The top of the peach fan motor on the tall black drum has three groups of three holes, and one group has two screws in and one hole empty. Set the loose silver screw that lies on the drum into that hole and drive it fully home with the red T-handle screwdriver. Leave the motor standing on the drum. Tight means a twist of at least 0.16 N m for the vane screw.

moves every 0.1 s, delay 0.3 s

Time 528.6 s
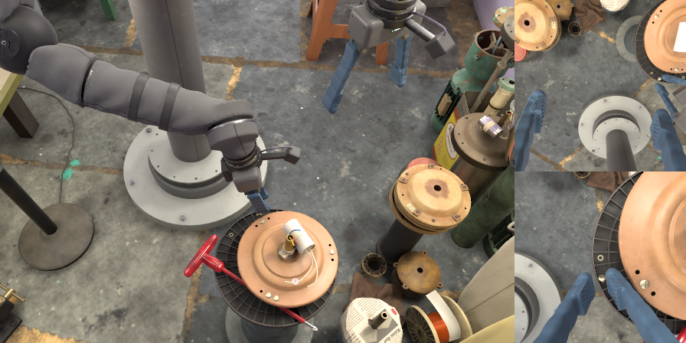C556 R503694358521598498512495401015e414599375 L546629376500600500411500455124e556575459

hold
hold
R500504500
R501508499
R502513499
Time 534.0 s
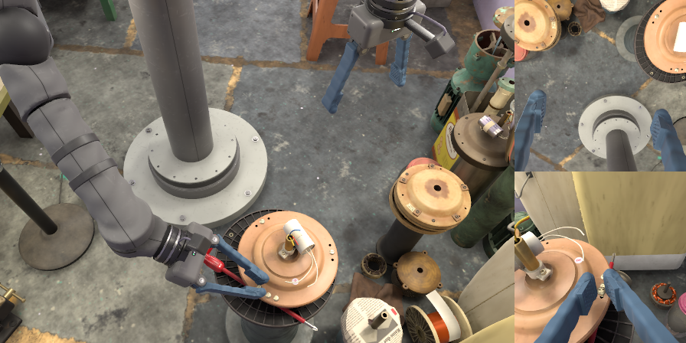C556 R504683309584550478477496403009e411602378 L546629376500600500411500455124e556575459

hold
hold
R499501500
hold
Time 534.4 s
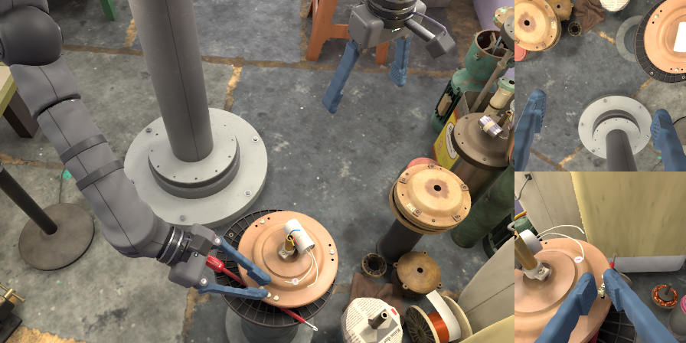C556 R505685309584549477476496403009e413602379 L546629376500600500411500455124e556575459

R499502500
R500502500
R500502499
R501502499
hold
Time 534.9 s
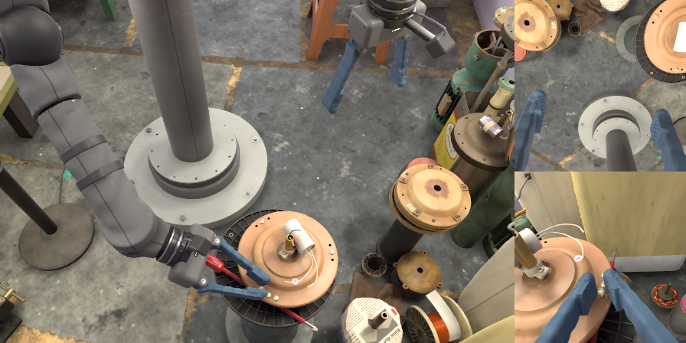C556 R505685309584549477476496403009e413602379 L546629376500600500411500455124e556575459

hold
hold
hold
R500501500
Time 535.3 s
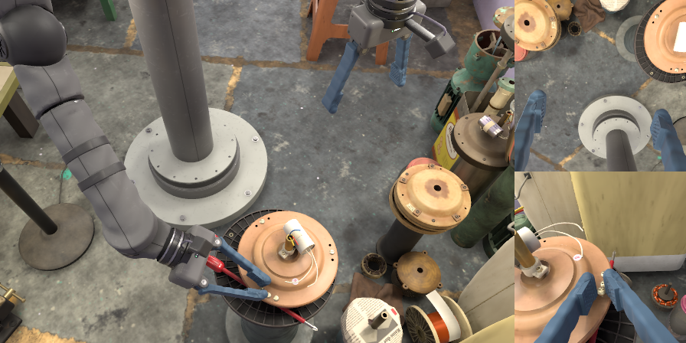C556 R505686309584549477476496403009e414602378 L546629376500600500411500455124e556575459

hold
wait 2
R499501500500500500505
hold
hold
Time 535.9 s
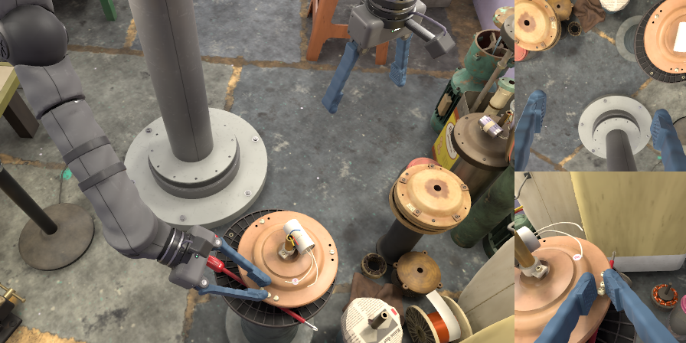C556 R505686309584549477476496403009e415601378 L546629376500600500411500455124e556575459

hold
hold
R499499501
R498498501
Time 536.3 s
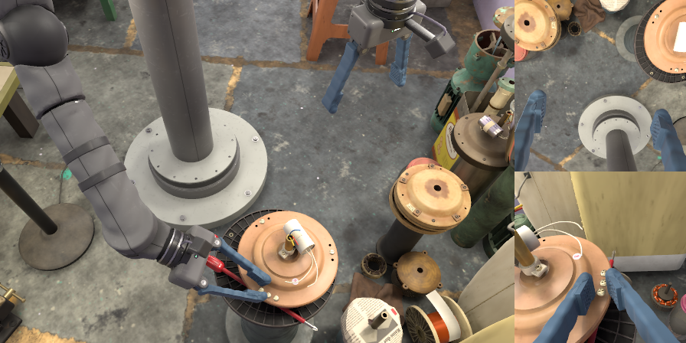C556 R505686309584549477476496403014e415601378 L546629376500600500411500455124e556575459

R495497501
R493494501
R489492502
R487490504
R487489504
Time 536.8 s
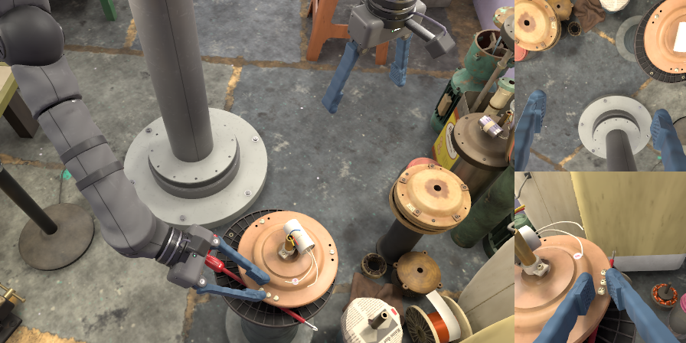C556 R504685309584549477476496403014e413602379 L546629376500600500411500455124e556575459

R489491504
R493494502
hold
hold
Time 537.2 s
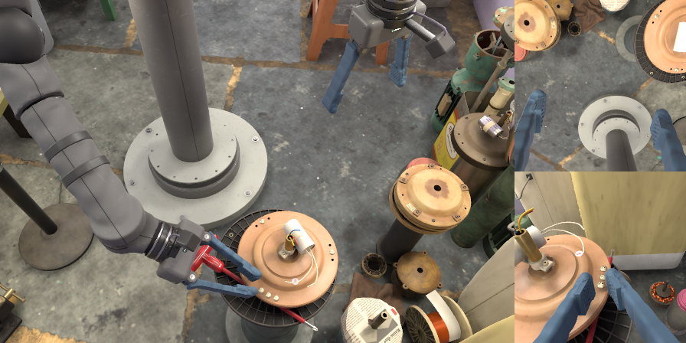C556 R499682310584549477476496403014e402604381 L546629376500600500411500455124e556575459

hold
hold
Re502502503
Re505504508
R500500501e509507512
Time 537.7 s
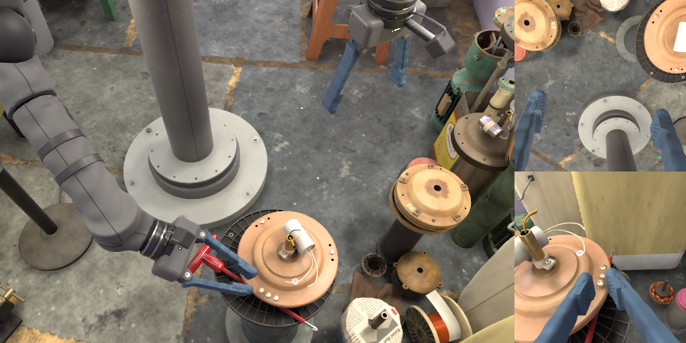C556 R498681311584549477476496403014e401604381 L546629376500600500411500455124e556575459

Re512508515
Re515508515
R500500500e517507515
Re515505512
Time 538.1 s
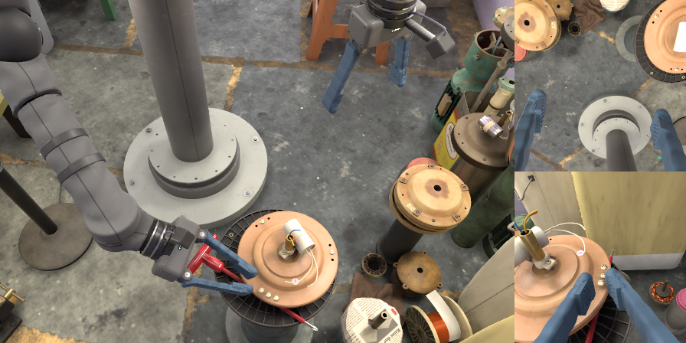C556 R498681311584549478476496403014e403606384 L546629376500600500411500455124e556575459

hold
Re505501504
hold
hold
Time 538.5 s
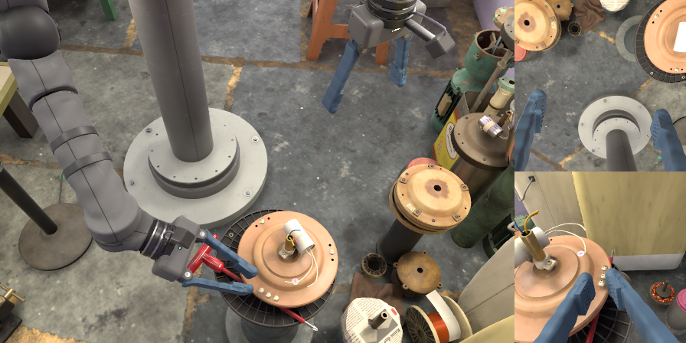C556 R498681311584549478477496403014e407607388 L546629376500600500411500455124e556575459

hold
hold
R492498503500502501540
R484495506501504501540
R477493509501506502540
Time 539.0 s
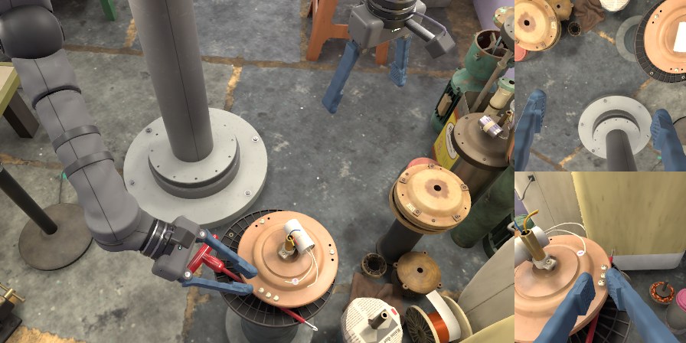C556 R498681311584549477476496403014e408608389 L546629376500600500411500455124e556575459

R477492509502506501540
R484494506501505501540
R492497503501503500540
R498499501500501500540
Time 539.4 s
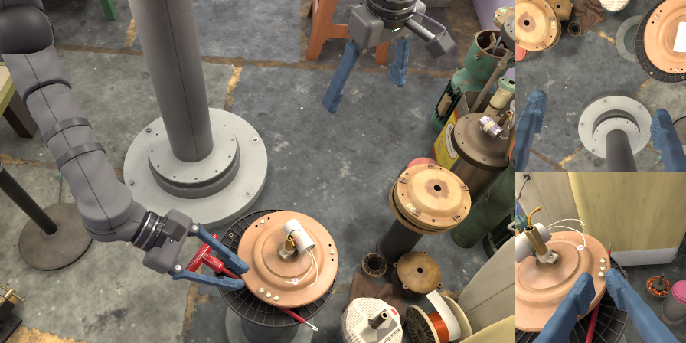C556 R492679313582551473471497404023e399610394 L546629376500600500411500455124e556575459

R499500500500500500540
R500500500500500500540
R500500500500500500540
R500500500500500500528
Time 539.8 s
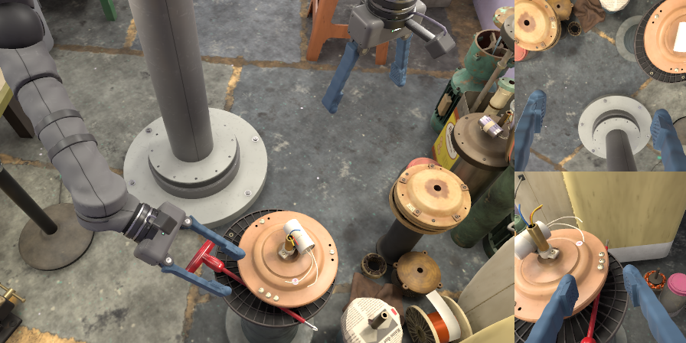C556 R490679314581551472469497405075e396611396 L546629376500600500411500455124e556575459

hold
R500500500
hold
hold
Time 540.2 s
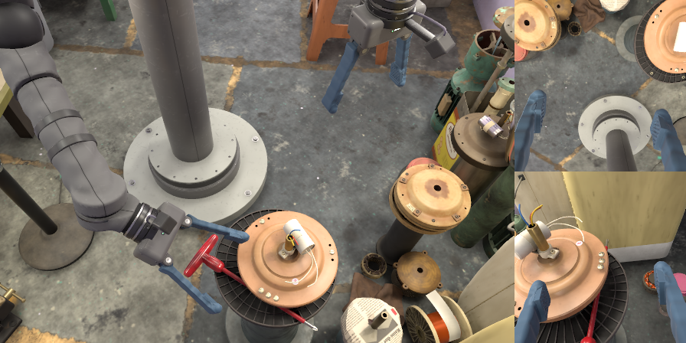C556 R490679314581551472469497405124e396611396 L546629376500600500411500455124e556575459

R500501502
R499503507500502499500e503504512
R495509516501505499500e506509528
R487516525502509500500e509513548
R475523532503513502500e511514563
R463528534504516504500e511511570
R457529532504516505500e510507565
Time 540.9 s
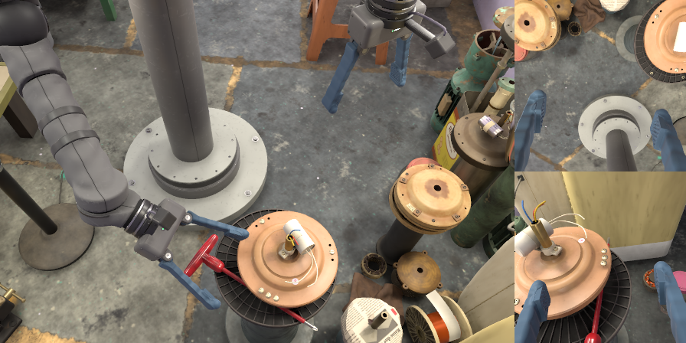C556 R489681318580551469464498407124e397613404 L546629376500600500411500455124e556575459

R461524525503512505500e508503550
R475515515502508503500
R488507507
R497503502500501501500
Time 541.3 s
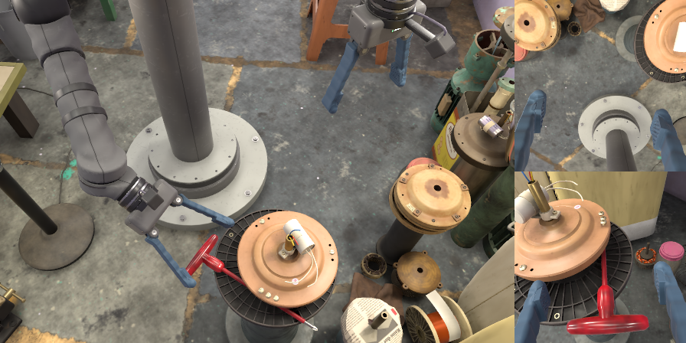C556 R476690329571556458449500414124e400616425 L546629376500600500411500455124e556575459

hold
hold
hold
R500504500
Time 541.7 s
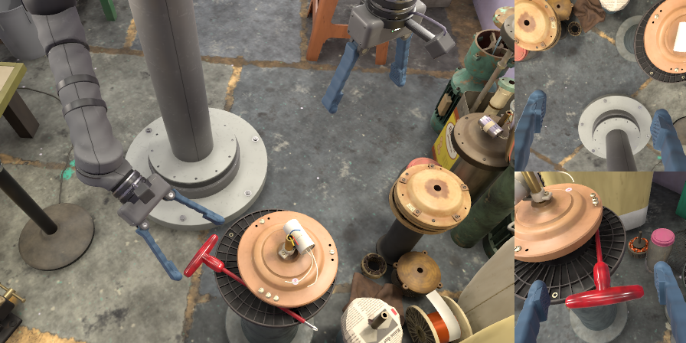C556 R473692330569558457447500415124e401616428 L546629376500600500411500455124e556575459

R500509500
R501517499
R501522499500500500496
R501522499
R501518499499501501500
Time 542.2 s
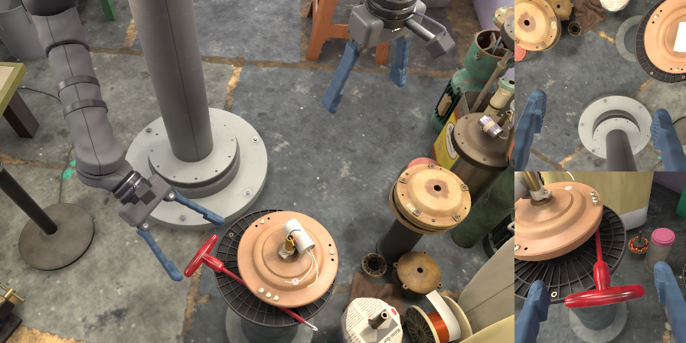C556 R473693330569558457447500415124e401616427 L546629376500600500411500455124e556575459

R501511499
hold
hold
R500500500500500500460
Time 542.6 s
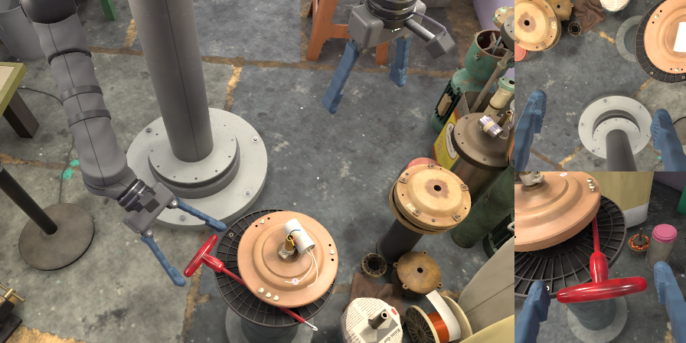C556 R474700330569557456447499415120e403616423 L546629376500600500411500455124e556575459

R500500500500500500460
R500500500500500500460
R500500500500500500490
R500500500500500500490
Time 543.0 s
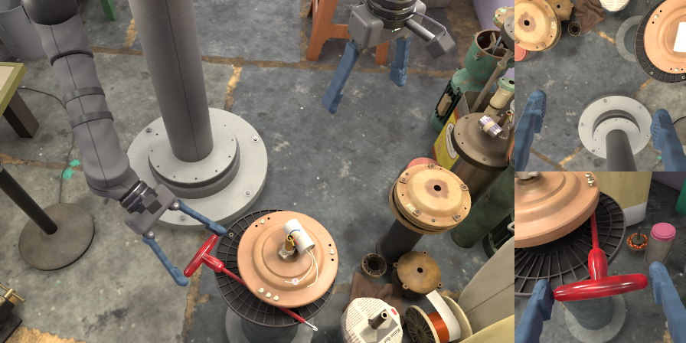C556 R474701330569558456446499416104e404616423 L546629376500600500411500455124e556575459

R500500500500500500490
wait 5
R499499499
R498497497
R494496491
R491494485
R488487481
R488478480
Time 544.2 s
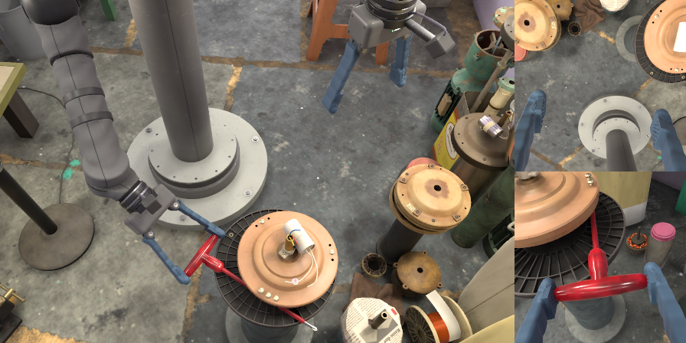C556 R473701329569558456446499416103e403616422 L546629376500600500411500455124e556575459

R491466485499499503500e488500504
R496458491498497506500e492500513
R500457496496496512500
R501460499494496517500
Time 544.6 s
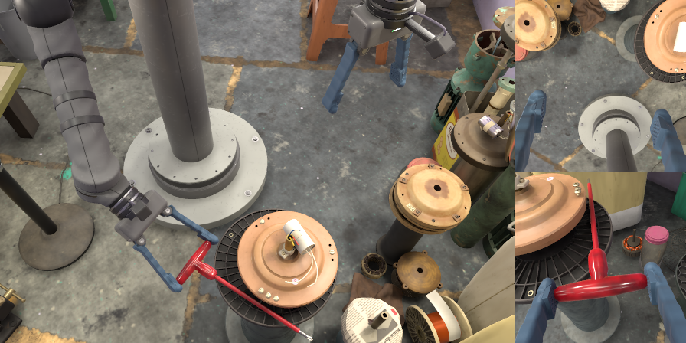C556 R469696323568558456446499416103e399616420 L546629376500600500411500455124e556575459

R502462499492495520500
R502464499492495522500
R502464499492495522500
R503465500492495522500e528499510
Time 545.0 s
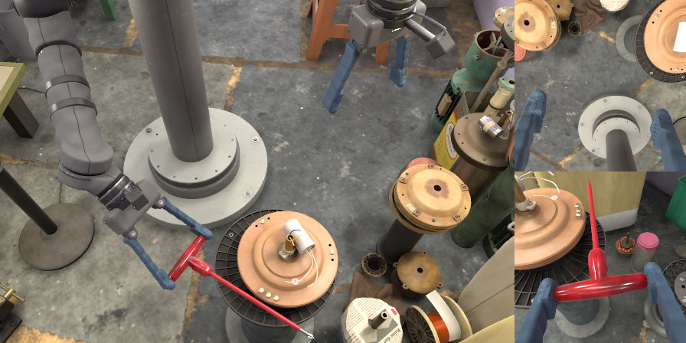C556 R469682322561565456451487414103e401616426 L546629376500600500411500455124e556575459

R502464500492495522500e529498508
R503464500492495523500
R503464499492494523500
R503464500493494523500
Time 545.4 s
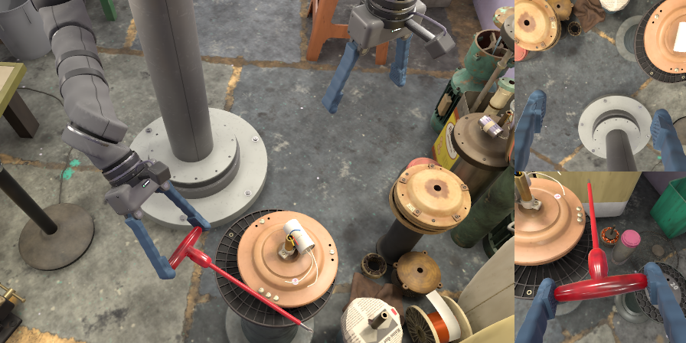C556 R470670322546575452463468413103e409616430 L546629376500600500411500455124e556575459

R504465499493493522500e517498492
R506465499494492521500e510499486
R508467499494489521500e508499482
R509468498495488520500e512498481
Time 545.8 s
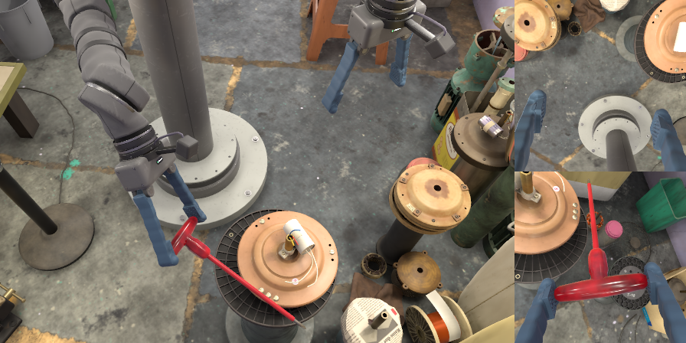C556 R470658322529580448479452415103e417615430 L546629376500600500411500455124e556575459

R510469499496487520500
R510469498497487519500
R510469498497486520500
R510469497497486520500
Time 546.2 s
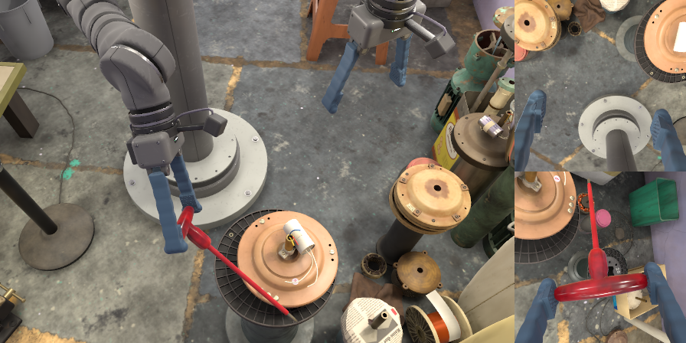C556 R473646321515582445502444417103e420614425 L546629376500600500411500455124e556575459

R511469497497486520500
R511469497497486519500
R511471497497486519500
R512473496498485518500
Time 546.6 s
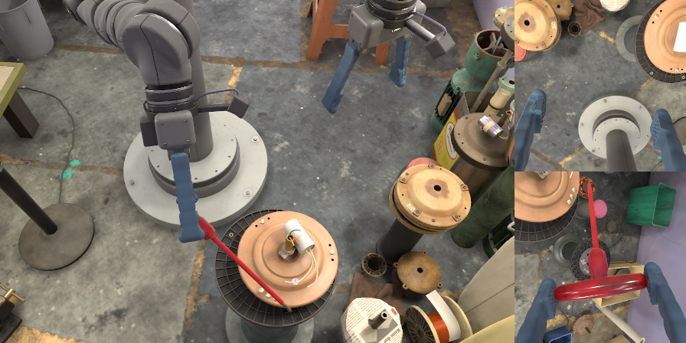C556 R476636320505582443528444422103e427612419 L546629376500600500411500455124e556575459

R514477493499484518500
R516481491501483517500
R518485489502483516500
R519487488502483515500
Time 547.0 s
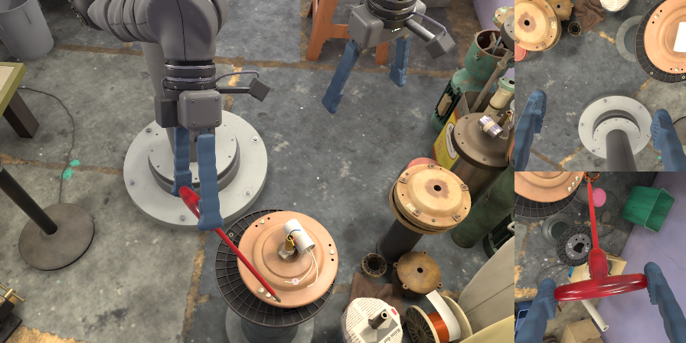C556 R480626319497581441552451430103e432610413 L546629376500600500411500455124e556575459

R520487488502482515500
R519487488503482515500
R519487488503482515500
R519488489503482515500
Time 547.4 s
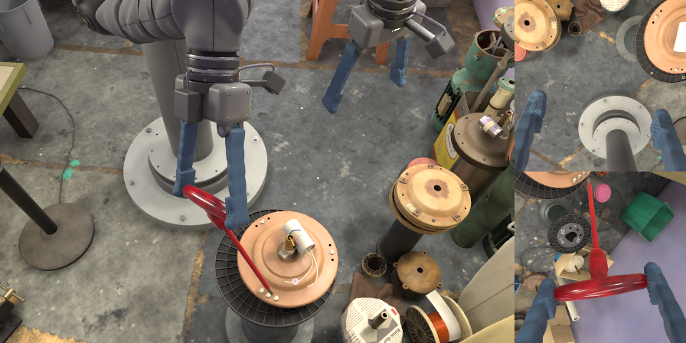C556 R486621316493581442573465442103e438606404 L546629376500600500411500455124e556575459

R520491489503482514500
R521495490503483513500
R522501491504484512500
R522506492504486510500
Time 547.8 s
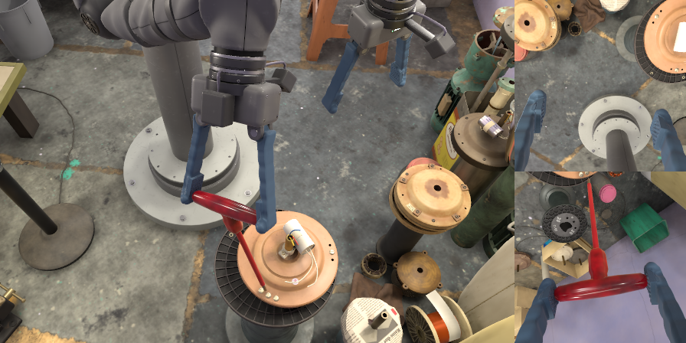C556 R491618312490581443587479456103e441602398 L546629376500600500411500455124e556575459

R519508494504489507500
R514507496503492505500
R508504498
hold
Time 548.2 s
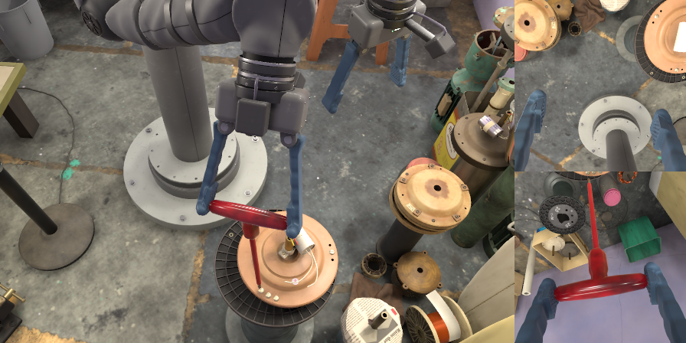C556 R500618309488582445597496474103e446596390 L546629376500600500411500455124e556575459

hold
hold
R501504500
R501508500
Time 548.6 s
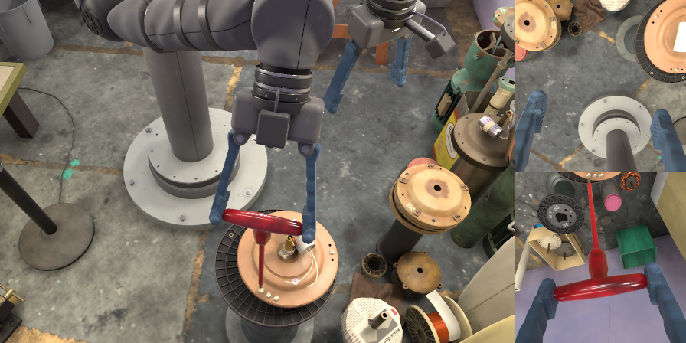C556 R502619308489583446598500479103e447595389 L546629376500600500411500455124e556575459

R501509500
R501507500
R500505500
R500504500
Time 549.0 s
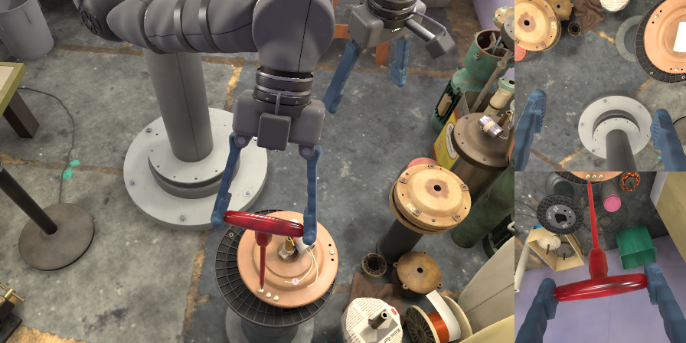C556 R503621308489583446598500479103e446595389 L546629376500600500411500455124e556575459

R500503500
hold
hold
R500502500502500499500
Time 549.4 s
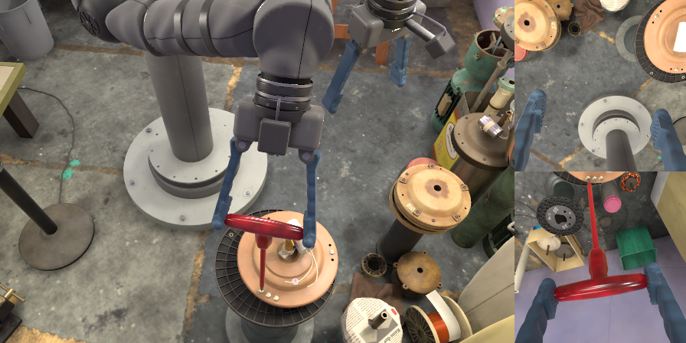C556 R503622308489583446598500479103e446596389 L546629376500600500411500455124e556575459

R500502501504500499500
R500503501509500498500
R501503502512500497500
R501503502514500497500
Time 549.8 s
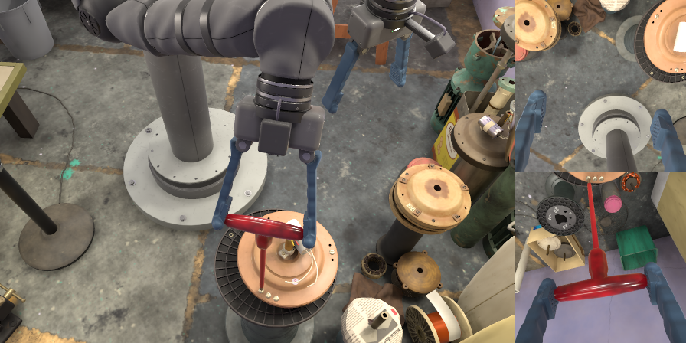C556 R503623308488583446598500479103e446596388 L546629376500600500411500455124e556575459

R501503502515500497500
R500503502515500497500
R500503502516500496500
R500503502516500496500
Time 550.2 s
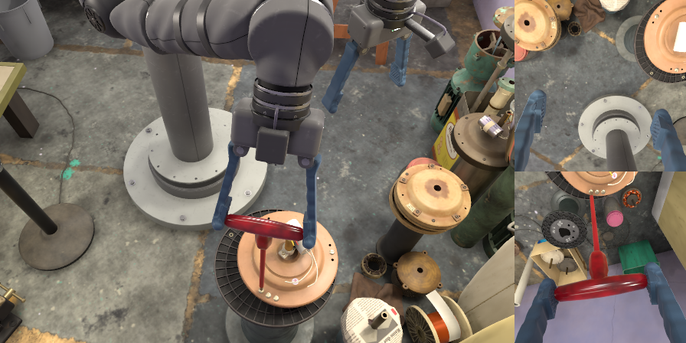C556 R503623308491591459598500479103e450592387 L546629377500600500411500455124e556575459

R500503502516500497500
R500503502516500497500
R500503503515500497500
R500503503515500497500
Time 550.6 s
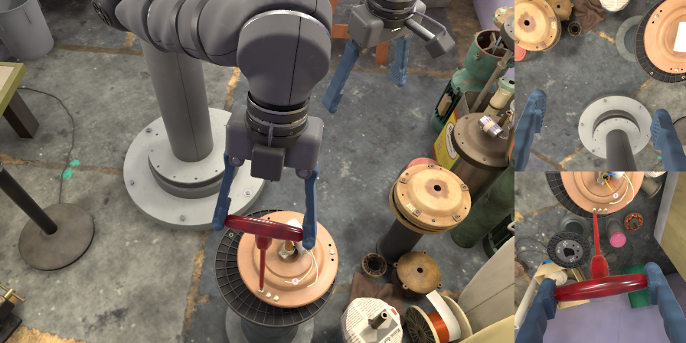C556 R503623308494597475598500479103e455587384 L546629377500600500411500455124e556575459

R500503503515499497500
R501503502513499497500
R501503502510500498500
hold
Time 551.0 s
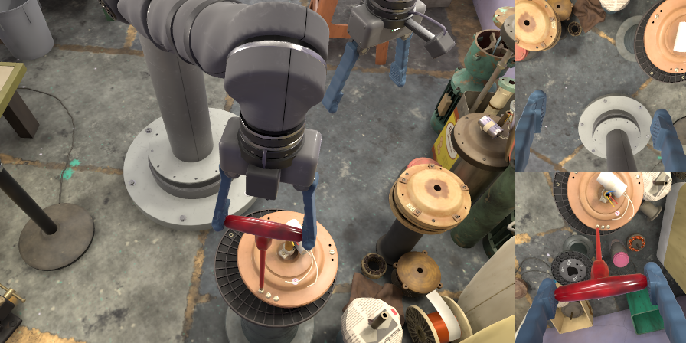C556 R503623309498600491598500479103e458581380 L546629377500600500411500455124e556575459

R500503502504500499500
hold
hold
hold
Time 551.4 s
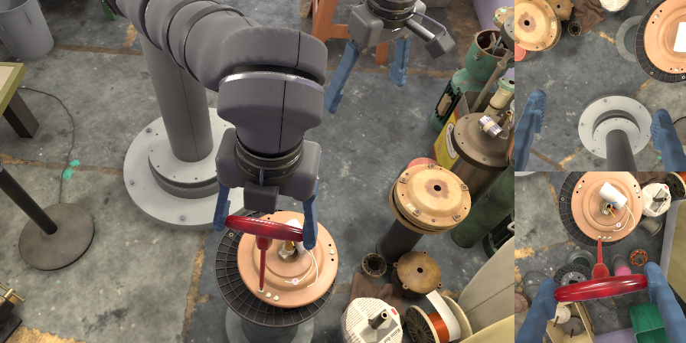C556 R503623309499600499598500479103e460577378 L546629377500600500411500455124e556575459

hold
R500503500
R500503499500504500500
R500502499500522500500
R501502499500544500500
R501502500500560501500
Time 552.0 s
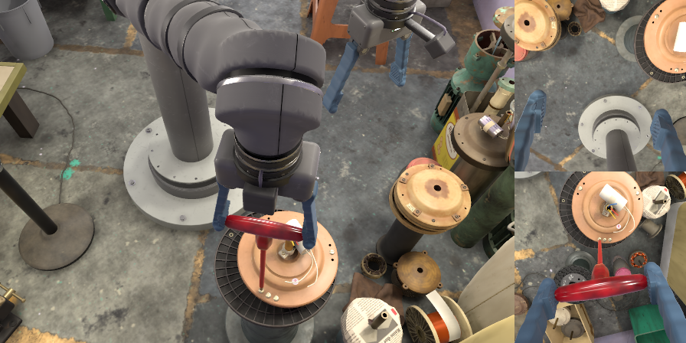C556 R503623309500600500598500479103e460577378 L546629377500600500411500455124e556575459

R502502500500567501500
R501502500500568501500
R501502500500569501500
R501502500500569501500
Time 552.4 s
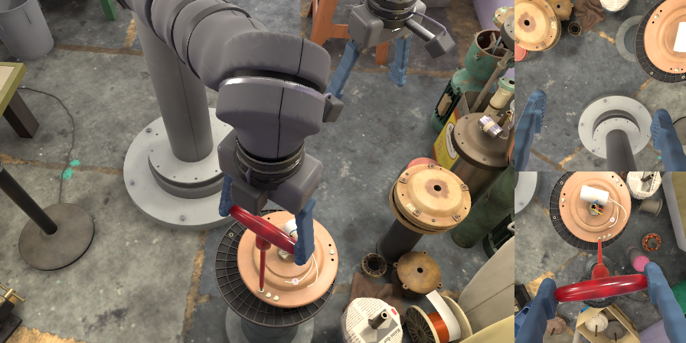C556 R503623309499600500577501436103e462575379 L546629376500600500411500455124e556575459

R501502500500569501500
R501502499500569501500
R500502499500569500500e508490502
R500502499500569500500
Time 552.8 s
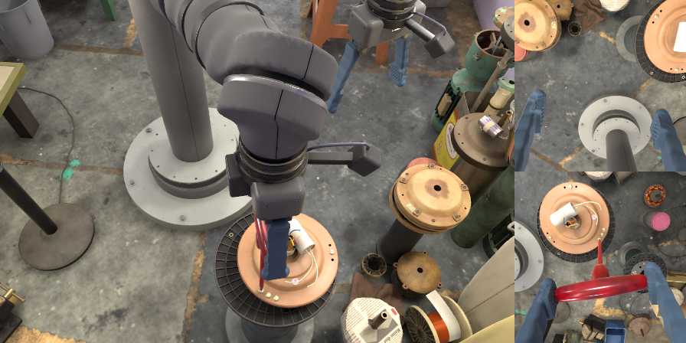C556 R504623309498600500497500400103e468571382 L546629377500600500411500455124e556575459

R500502499500569500500
R500502499500569500500
R499502499500569500500e505493501
R499502500500568500500e502497500
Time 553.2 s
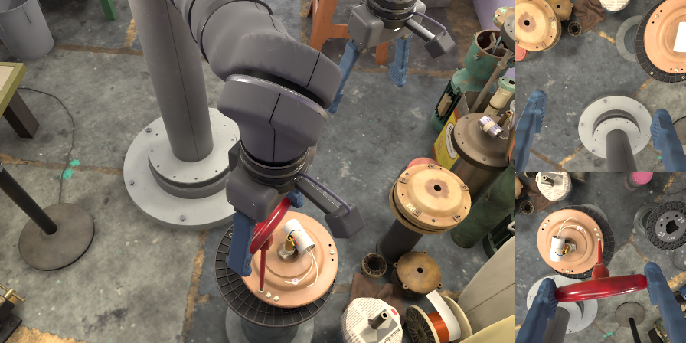C556 R504623308498600501426499432103e471567383 L546629376500600500411500455124e556575459

R499502500500568500500e500500500
R500502500500569500500e500501500
R499502500500569499500e499503501
R500502500500569499500e498505501
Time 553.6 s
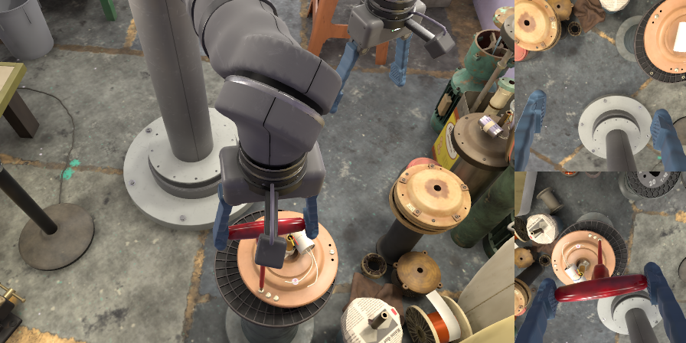C556 R503623308498600502400498506103e473565384 L546629376500600500411500455124e556575459

R499502501500565499500e496507501
R500502500500547499500e496507501
hold
hold
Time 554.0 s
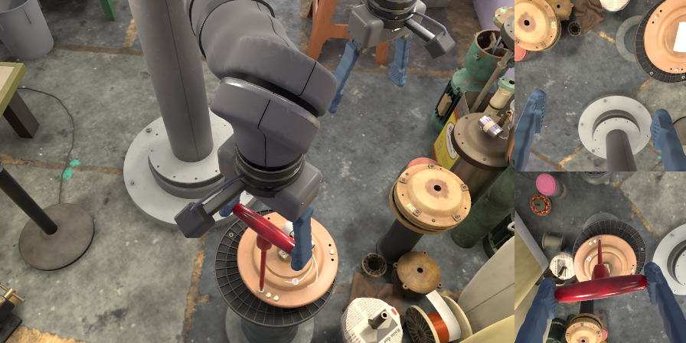C556 R503623308499600503428497569103e473565383 L546629376500600500411500455124e556575459

R501502500
R501502500499500499500
hold
hold
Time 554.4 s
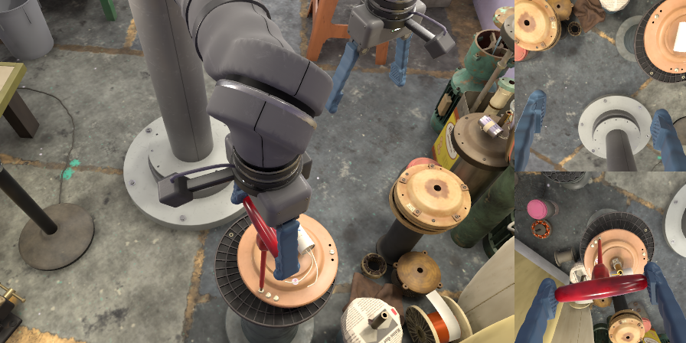C556 R503623308500600503453497588103e472566383 L546629377500600500411500455124e556575459

R500497500
R500493500499496499500
R501492499499478499500
R501494499500457499500
R501497499500441500500
R501498499500435500500
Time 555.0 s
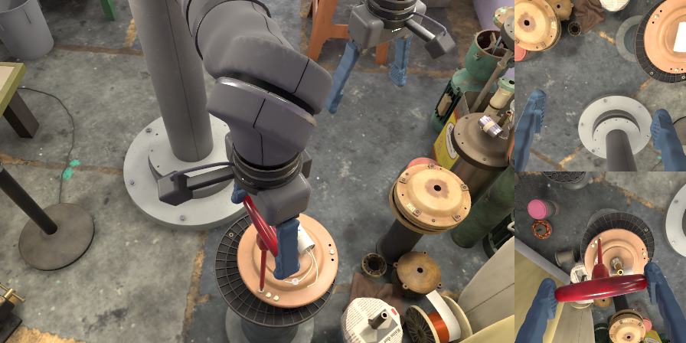C556 R503622308500600502450498587103e472566384 L546629376500600500411500455124e556575459

R501498500500433499500e488510492
R501499500500433499500e487511491
R501500501501433499500
R501499501500433499500
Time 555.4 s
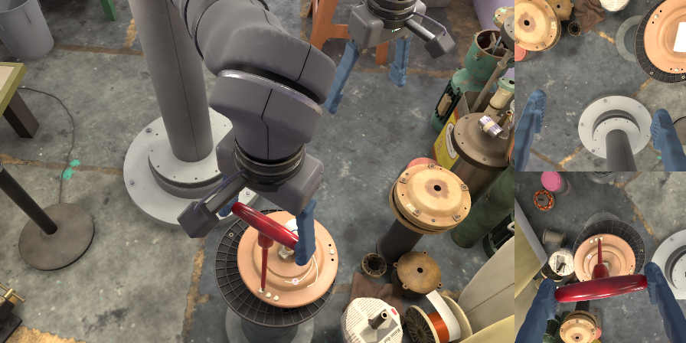C556 R503620308499600501408499539103e470568382 L546629376500600500411500455124e556575459

R501499501500433499500
R500499501500433499500
R500499501500433500500
R500499501500433500500e484509490
